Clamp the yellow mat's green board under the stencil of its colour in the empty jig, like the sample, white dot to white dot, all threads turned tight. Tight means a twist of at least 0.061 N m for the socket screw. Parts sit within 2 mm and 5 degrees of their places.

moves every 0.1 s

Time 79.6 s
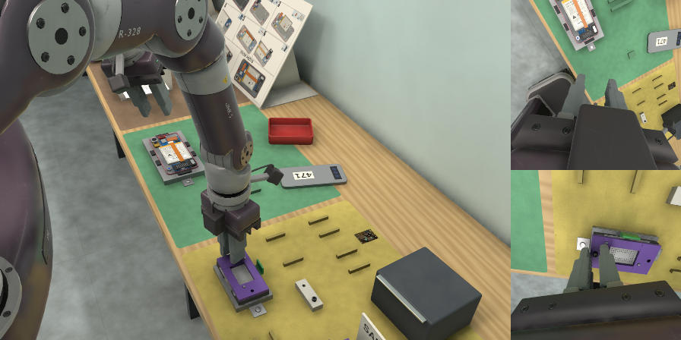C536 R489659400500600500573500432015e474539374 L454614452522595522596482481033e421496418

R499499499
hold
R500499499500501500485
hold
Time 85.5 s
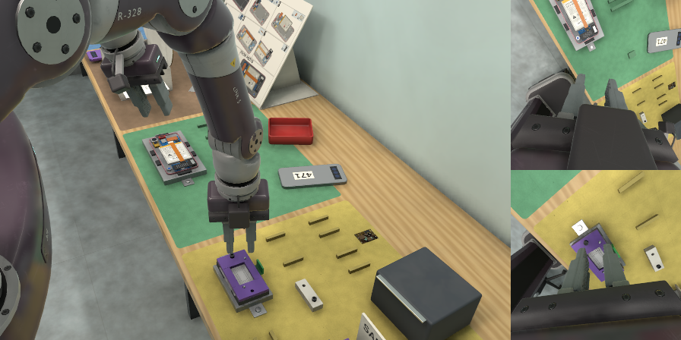C536 R494652398500600501599500514024e477531372 L454614452522595522596482481033e420496417

R520495487499449499500
R520498487499449499500
R520499487499449499500
R520499487499449499500
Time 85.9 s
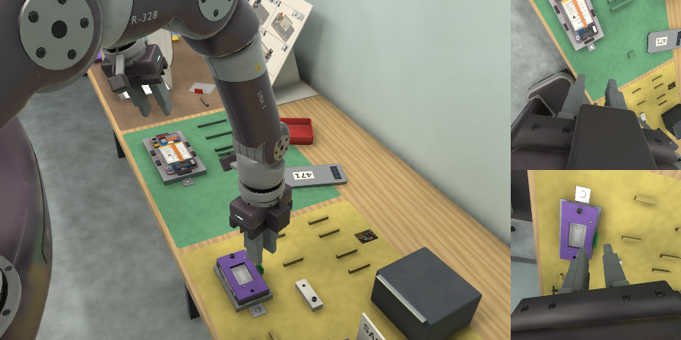C536 R503651393500600501560500580024e483531367 L454614452522595522596482481033e420496417

R520499486499448499500
R519499486499449498500
R520499487499449498500
R520500487499449499500
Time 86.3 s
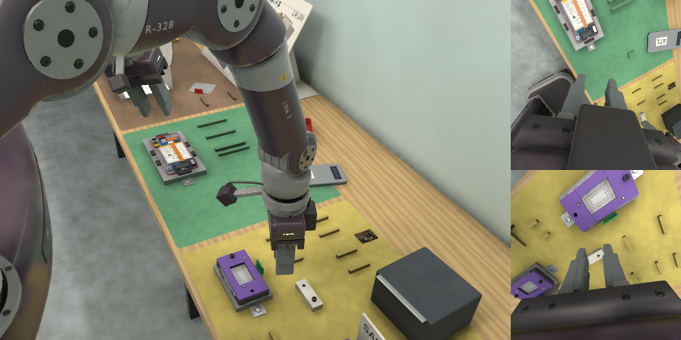C536 R511651387500600500485500599024e489532363 L454614452522595522596482481033e420496417

R520502487499448499500
R519507487499448499500
R519512487499452499500
R515512489499462499500
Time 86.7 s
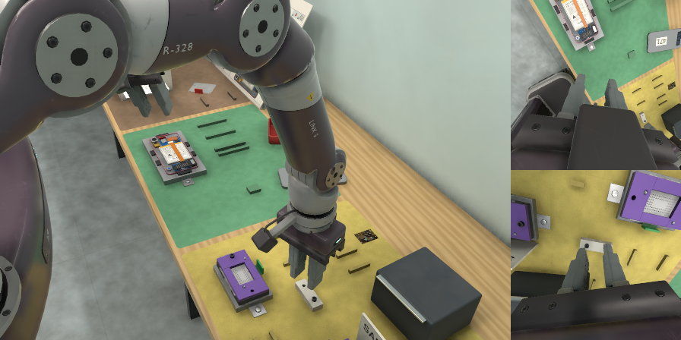C536 R520654382499600500420499560024e494536359 L454614452522595522596482481033e420496417

R509509493499474499500
R504504496500487499500
R500501498500496499500
hold
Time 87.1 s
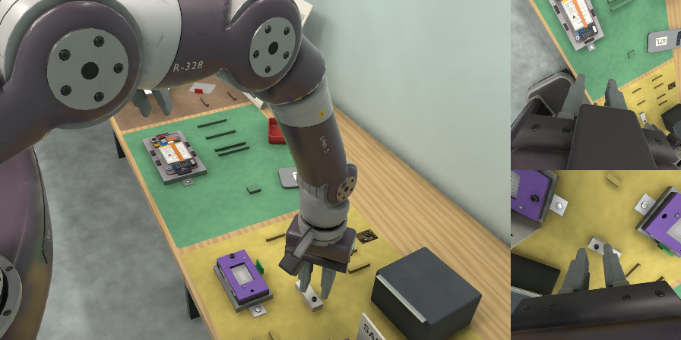C536 R523657380500600500408500539024e496539358 L454614452522595522596482481033e420496417

R499499500
R500500500500500500496
R500506500
R500511500
